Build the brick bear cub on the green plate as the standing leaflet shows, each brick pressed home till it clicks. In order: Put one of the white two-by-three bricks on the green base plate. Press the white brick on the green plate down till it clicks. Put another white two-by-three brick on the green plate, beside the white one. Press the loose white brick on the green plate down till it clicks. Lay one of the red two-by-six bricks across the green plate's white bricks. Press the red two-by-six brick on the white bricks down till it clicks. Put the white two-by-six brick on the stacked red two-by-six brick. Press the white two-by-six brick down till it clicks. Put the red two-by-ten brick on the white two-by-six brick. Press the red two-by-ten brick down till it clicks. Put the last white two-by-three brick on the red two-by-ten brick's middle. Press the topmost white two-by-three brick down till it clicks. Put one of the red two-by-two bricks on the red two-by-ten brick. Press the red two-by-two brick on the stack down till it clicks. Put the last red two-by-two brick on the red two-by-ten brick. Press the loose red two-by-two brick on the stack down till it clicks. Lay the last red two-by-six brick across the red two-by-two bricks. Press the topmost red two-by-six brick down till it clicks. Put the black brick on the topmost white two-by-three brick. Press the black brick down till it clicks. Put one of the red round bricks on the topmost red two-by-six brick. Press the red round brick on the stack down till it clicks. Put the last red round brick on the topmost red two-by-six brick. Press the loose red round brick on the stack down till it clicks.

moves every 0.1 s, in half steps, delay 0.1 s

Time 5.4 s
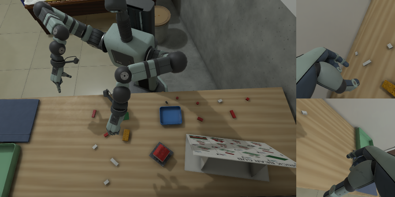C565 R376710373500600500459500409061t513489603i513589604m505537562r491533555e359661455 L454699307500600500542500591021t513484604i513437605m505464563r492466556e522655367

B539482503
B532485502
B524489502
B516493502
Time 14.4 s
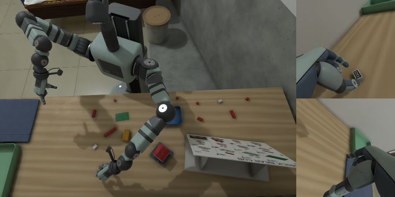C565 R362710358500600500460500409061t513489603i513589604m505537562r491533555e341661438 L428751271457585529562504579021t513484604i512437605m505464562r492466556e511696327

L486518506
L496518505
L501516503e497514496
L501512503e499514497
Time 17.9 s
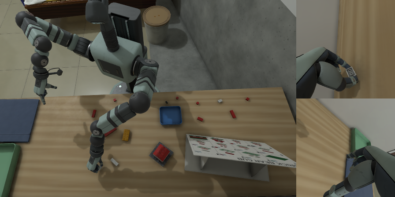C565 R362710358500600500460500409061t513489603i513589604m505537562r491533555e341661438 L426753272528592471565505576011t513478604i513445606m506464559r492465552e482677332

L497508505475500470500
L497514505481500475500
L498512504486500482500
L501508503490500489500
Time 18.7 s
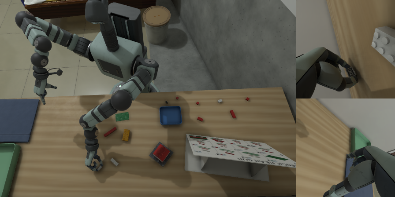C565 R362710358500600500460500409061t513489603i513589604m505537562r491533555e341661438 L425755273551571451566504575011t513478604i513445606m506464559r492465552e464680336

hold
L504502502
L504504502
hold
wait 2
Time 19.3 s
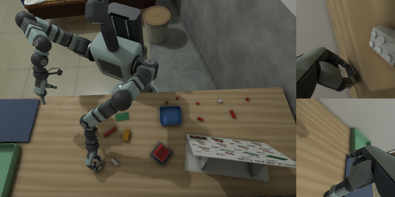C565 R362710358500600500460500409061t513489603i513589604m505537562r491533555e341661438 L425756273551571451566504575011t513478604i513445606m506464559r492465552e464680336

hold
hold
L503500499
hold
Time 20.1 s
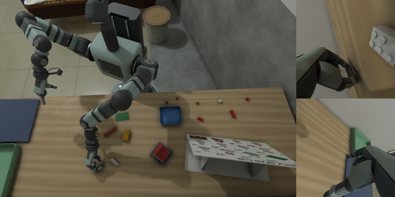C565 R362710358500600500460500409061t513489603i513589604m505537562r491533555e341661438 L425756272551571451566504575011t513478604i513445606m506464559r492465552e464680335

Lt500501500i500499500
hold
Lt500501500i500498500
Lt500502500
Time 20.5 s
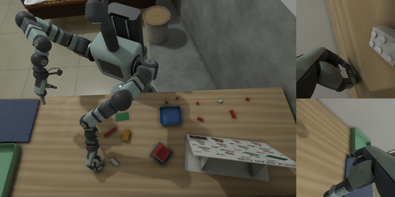C565 R362710358500600500460500409061t513489603i513589604m505537562r491533555e341661438 L425756272551571451566504575013t513480604i513444606m506464559r492465552e464680335

Lt500506500i500495500
Lt500508500i500493500m500500502r500501502
Lt500508500r500501503
Lt500506500i500497500m500500503
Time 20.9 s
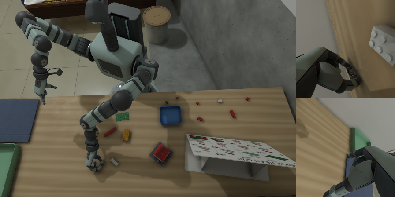C565 R362710358500600500460500409061t513489603i513589604m505537562r491533555e341661438 L425756272551571451566504575023t513486604i513437606m506464560r492466553e464680335

Lr500500502
Lt500499500
L502494501501500503500
L504484502505500507500t500497500
L506474501513500515500
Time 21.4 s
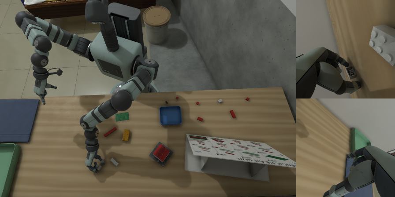C565 R362710358500600500460500409061t513489603i513589604m505537562r491533555e341661438 L425756272550572452566504575025t512488604i513437606m506464562r492466555e464680335

L507468499518500522500t500497500
L507468499523500527500
L508478502524500529500
L506486501525500530500
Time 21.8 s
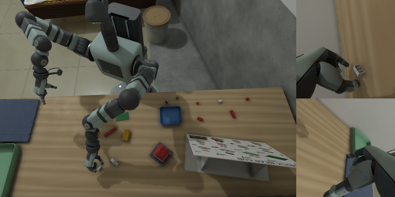C565 R362710358500600500460500409061t513489603i513589604m505537562r491533555e341661438 L426750273537585463566504575022t513485604i513437606m506464562r492466555e478675334

L507490499525500530500
L508490497524500529500
L509492500524500529500
L508492502522500528500
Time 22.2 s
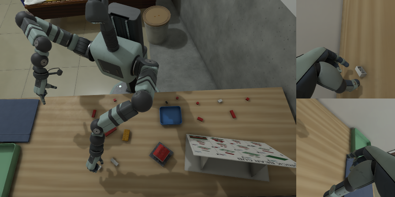C565 R362710358500600500460500409061t513489603i513589604m505537562r491533555e341661438 L426748273519596478565505576022t513485604i513437606m506464562r492466555e488676332

L506492501521500526500e545524490
L506496501517500519500
L504498500513500515500
L504496500508500511500
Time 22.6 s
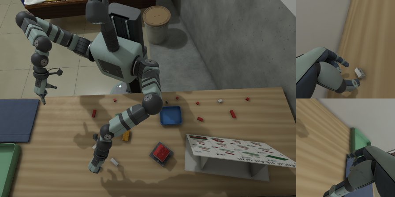C565 R362710358500600500460500409061t513489603i513589604m505537562r491533555e341661438 L427748273501600492564505577022t513485604i513437606m506464562r492466555e498680330

hold
hold
hold
hold
hold
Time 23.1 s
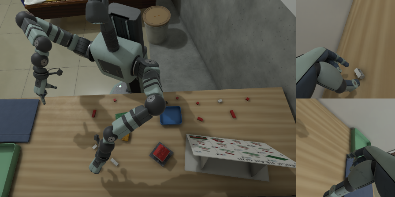C565 R362710358500600500460500409061t513489603i513589604m505537562r491533555e341661438 L427747273497600496564505577022t513485604i513437606m506464562r492466555e500681330

L498500504
hold
hold
hold
L504498500505500504500
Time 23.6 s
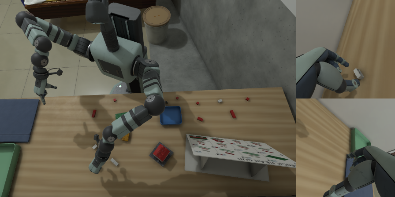C565 R362710358500600500460500409061t513489603i513589604m505537562r491533555e341661438 L426747274497600496564505577022t513485604i513437606m506464562r492466555e500681330

L506498496510500511500
L509498495515500519500
L510500494521500526500
L513500491524498529500
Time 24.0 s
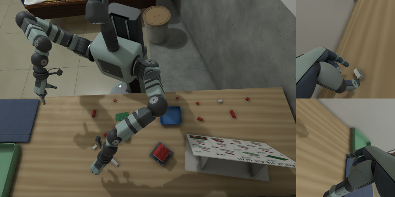C565 R362710358500600500460500409061t513489603i513589604m505537562r491533555e341661438 L427747273484599507563505577022t513485604i513437606m506464562r492466555e505684329

L515502492525498530500
L512500493522500528500
L510502494519500525500
L509506495514500518500
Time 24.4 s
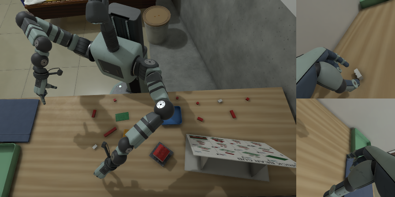C565 R362710358500600500460500409061t513489603i513589604m505537562r491533555e341661438 L429747271467592521562505578022t513485604i513437606m506464562r492466555e510690328

L509510495510500511500
hold
L502500501501500503500
hold
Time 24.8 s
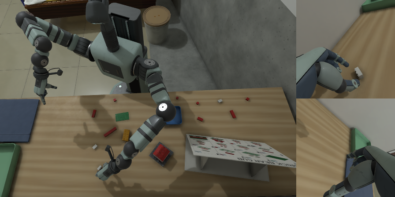C565 R362710358500600500460500409061t513489603i513589604m505537562r491533555e341661438 L430749270460588527562504579022t513485604i513437606m506464562r492466555e512694327

hold
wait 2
L494504504
L486508506
L480514508
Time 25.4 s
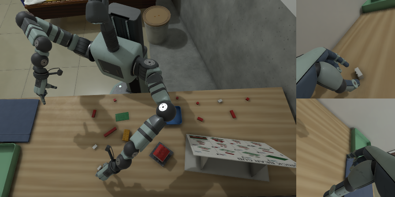C565 R362710358500600500460500409061t513489603i513589604m505537562r491533555e341661438 L429749271460588526562505579022t513485604i513437606m506464562r492466555e511694327

L480518508
L488520506
L496518503
L499516502
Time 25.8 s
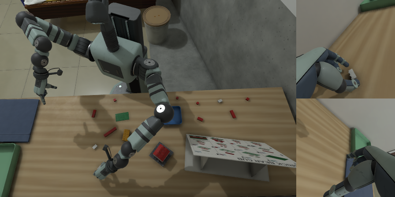C565 R362710358500600500460500409061t513489603i513589604m505537562r491533555e341661438 L426753272460588526562504579022t513485604i513437606m506464562r492466555e510696326

L501512503
hold
hold
hold
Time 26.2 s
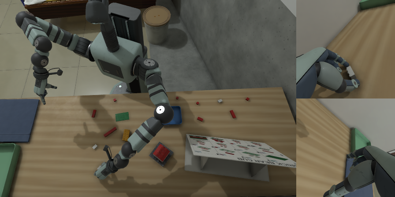C565 R362710358500600500460500409061t513489603i513589604m505537562r491533555e341661438 L426756272460588526562504579021t513484604i513437606m506464562r492466555e510697326

hold
Lt500499500i500504499
Lt500496500i500507499
hold
Lt500496500i500504500
Lt500496500i500504500
Lt500496500
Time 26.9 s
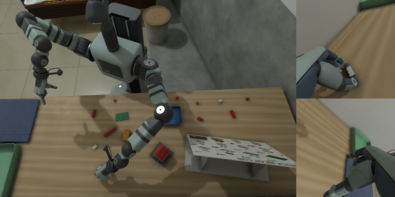C565 R362710358500600500460500409061t513489603i513589604m505537562r491533555e341661438 L426756272460588526562505579014t513480604i513444605m506464562r492466555e510697326

Lt500496500
Lt500498499
L501498503499500497500t500498499i501503499m500500499r500500498
L501492503494500490500t500497499i501505499m500500498
L498484504486500482500r500500498
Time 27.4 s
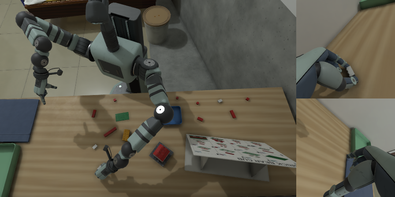C565 R362710358500600500460500409061t513489603i513589604m505537562r491533555e341661438 L426756272461588526562504579012t513479604i513445605m506464561r492466554e510697326

L496484505479502474500m500500498r500500498
L495488506473502469500i500503500e470466503
L494494508470500466500e464466505
L494496508471500464500e455466505
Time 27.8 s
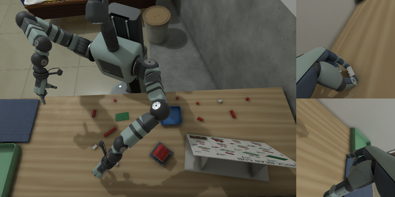C565 R362710358500600500460500409061t513489603i513589604m505537562r491533555e341661438 L426753272479597511563505577012t513479604i513445605m506464559r492466552e505690327

L497498507471500464500
L495498506470500466500
L495500506470500466500
L495498506471500464500
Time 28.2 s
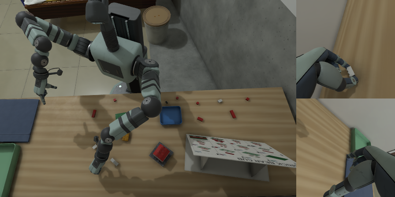C565 R362710358500600500460500409061t513489603i513589604m505537562r491533555e341661438 L426753272509599486564505576012t513479604i513445606m506464559r492466552e493681329

L495500506471500464500
L495500506470500466500
L494502508472500466500
L497504507474500467500
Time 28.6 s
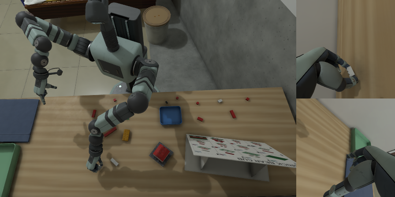C565 R362710358500600500460500409061t513489603i513589604m505537562r491533555e341661438 L425753272531590468565504576012t513479604i513445606m506464559r492466552e482678332

L497508505477500473500
L497512505482500478500
L498512504485500484500
L499508502490500489500
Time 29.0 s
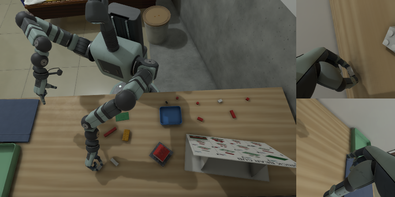C565 R362710358500600500460500409061t513489603i513589604m505537562r491533555e341661438 L425755273547576455566503575012t513479604i513445606m506464559r492466552e469678335

L502504501
hold
L504500502
hold
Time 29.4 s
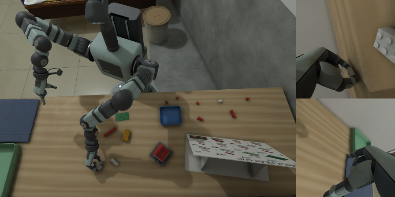C565 R362710358500600500460500409061t513489603i513589604m505537562r491533555e341661438 L425756273550573453566503575012t513479604i513445606m506464559r492466552e465679336

hold
L502500501
L502502501
hold
hold
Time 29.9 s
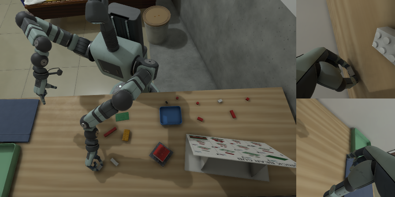C565 R362710358500600500460500409061t513489603i513589604m505537562r491533555e341661438 L425756273549573453566503575012t513479604i513445606m506464559r492466552e465679335

hold
hold
hold
L504500500
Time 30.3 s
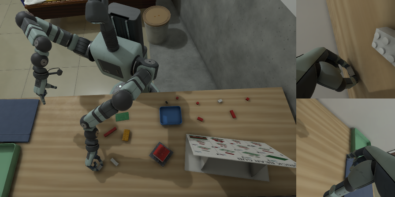C565 R362710358500600500460500409061t513489603i513589604m505537562r491533555e341661438 L425756273549573453566503575011t513479604i513445606m506464559r492466552e465680335

hold
hold
L502500501
hold
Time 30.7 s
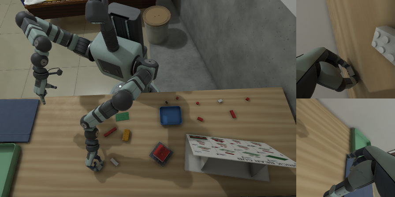C565 R362710358500600500460500409061t513489603i513589604m505537562r491533555e341661438 L425756273549573453566503575011t513479604i513445606m506464559r492466552e465679335

Lt501498500i500502499
Lt501500500i500500501
Lt500501500i500499500
Li500499500
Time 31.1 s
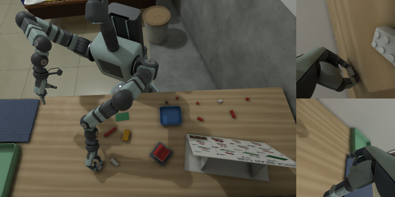C565 R362710358500600500460500409061t513489603i513589604m505537562r491533555e341661438 L425756273549573453566503575012t512479604i513445606m506464559r492466552e465680335

Lt500502500i500499499
Lt500502500
Lt501506500i500495500
Lt501509500i500493500m500500502r500500502
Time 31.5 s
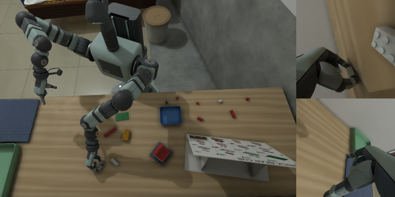C565 R362710358500600500460500409061t513489603i513589604m505537562r491533555e341661438 L425756273549573453566503575014t512480604i513443605m506464559r492466552e465680335

Lt501509500
Lt501507501m500500503r500500503
Li500499500
Lt502503500
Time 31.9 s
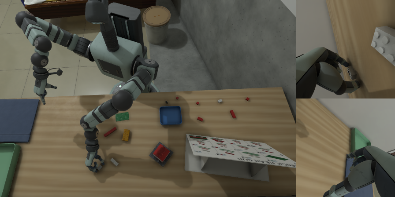C565 R362710358500600500460500409061t513489603i513589604m505537562r491533555e341661438 L425756273549573453566503575026t512489604i513437605m506464561r492466554e465680335

L504494502501500503500
L504486500505500507500t502501500
L504476500511500514500t501498500e537490491
L507466499516498521500t500495500
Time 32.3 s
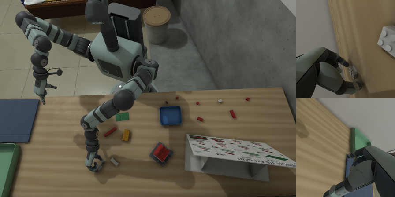C565 R362710358500600500460500409061t513489603i513589604m505537562r491533555e341661438 L425755273547576455566503575028t513491604i513437605m506464562r492466555e467679335

L509466500521498526500t499495500
L508478502524500529500t499496500
L506486501524500529500
L507490499524500529500
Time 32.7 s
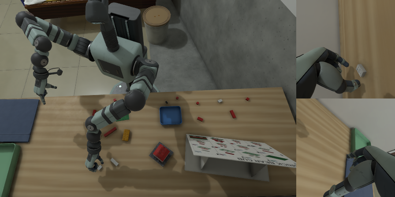C565 R362710358500600500460500409061t513489603i513589604m505537562r491533555e341661438 L426750273531590469565504576023t513486604i513437606m506464562r492466555e479675333

L507492499524500529500t500499500
L509492500524500529500
L509492500523500527500
L506494501520500523500
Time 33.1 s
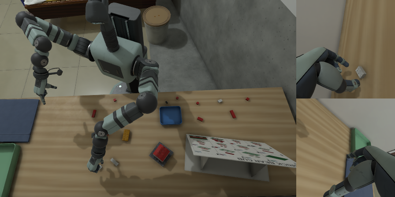C565 R362710358500600500460500409061t513489603i513589604m505537562r491533555e341661438 L426748273509599487564504577022t513485604i513437606m506464562r492466555e494678331

L504494502515500519500
L504496500511500514500
L504496500506500510500
hold
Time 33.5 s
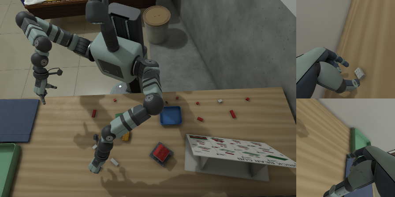C565 R362710358500600500460500409061t513489603i513589604m505537562r491533555e341661438 L427748274499600496564504577022t513485604i513437606m506464562r492466555e498680330

hold
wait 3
L499500502
hold
L501498503
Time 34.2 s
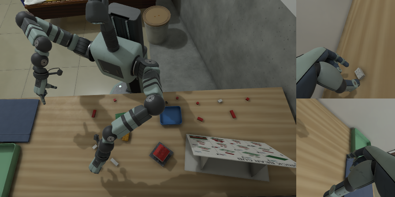C565 R362710358500600500460500409061t513489603i513589604m505537562r491533555e341661438 L427748274497600496564505577022t513485604i513437606m506464562r492466555e499680330

L501498503
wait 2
L502500501502502501500
L502500501501504503500
hold
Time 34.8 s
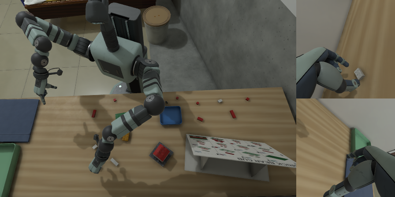C565 R362710358500600500460500409061t513489603i513589604m505537562r491533555e341661438 L426748274497600496564504577022t513485604i513437605m506464562r492466555e499680330

hold
hold
L497506501
L496514498
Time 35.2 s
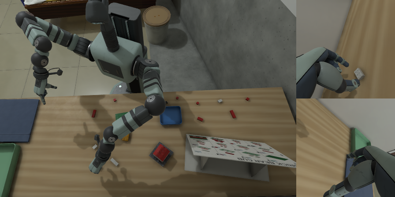C565 R362710358500600500460500409061t513489603i513589604m505537562r491533555e341661438 L426748274496600496565505576022t513485604i513437606m506464562r492466555e500681330

L495522496
L497524496
L498522499
L500520500
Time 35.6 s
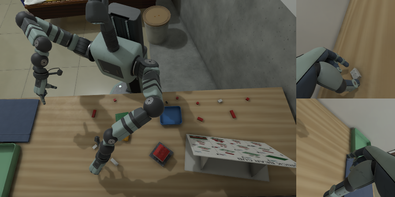C565 R362710358500600500460500409061t513489603i513589604m505537562r491533555e341661438 L425753273496600497565505576022t513485604i513437606m506464562r492466555e498683328

L500516500500502500500
L501510503
L501504503
hold
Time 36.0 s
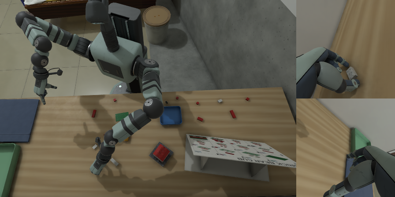C565 R362710358500600500460500409061t513489603i513589604m505537562r491533555e341661438 L425756273496600497566505575022t513485604i513437606m506464562r492466555e498685328

hold
L502500501498500499500i500501500
L502498501t500495499i500505499m500500499r500500499
Lt500494499i500506499m500500498r500500498
Li500506499m500500497r500500497
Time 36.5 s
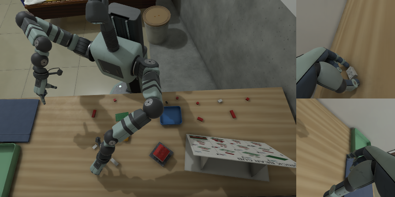C565 R362710358500600500460500409061t513489603i513589604m505537562r491533555e341661438 L425756272497600496565505575016t513481604i513440605m506464561r492466554e498684328

Lt500496500m500500497
Lt500502501i500499501m500500502r500500502
Lt500499501i500501501
Lt500497501i500503501
Li500505500
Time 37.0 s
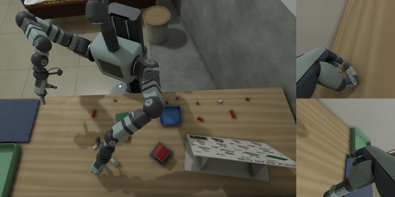C565 R362710358500600500460500409061t513489603i513589604m505537562r491533555e341661438 L425756272497600496566505575014t513479604i513442605m506464562r492466555e498684328

Lt500497499
Lt500494498i501506498m500500498r500500498
L501496503m500500497
L500482504500498500500t500493498i501507498r500500497e500498500
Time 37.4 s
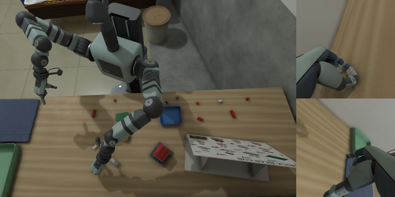C565 R362710358500600500460500409061t513489603i513589604m505537562r491533555e341661438 L425756272497600496566505575011t513478604i513445605m506464561r492466554e498684328

L500466513t500493499m500500497e503490504
L498464546500490500500r500500498
L496472582500482500500m500500498r500500498
L493484606500478500500
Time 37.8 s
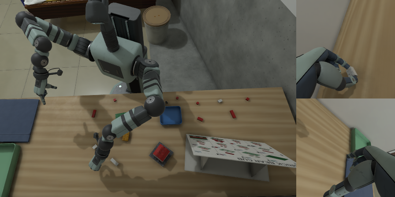C565 R362710358500600500460500409061t513489603i513589604m505537562r491533555e341661438 L425749282497600496560505580010t513477605i513445605m506464558r492466551e500680330

L492494614500478500500m500499498r500499498
L492498614500478500500
L492498614500476500500
L492500614501476498500e436464522
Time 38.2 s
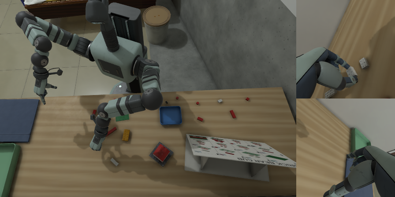C565 R362710358500600500460500409061t513489603i513589604m505537562r491533555e341661438 L423749303498600495548505588011t513477605i513445605m506463556r492465550e497674333

L491498611502478501500e428464530
L492498600502480501500e422454547
L494500586500482500500e427452556
L497500565500484500500e439460553
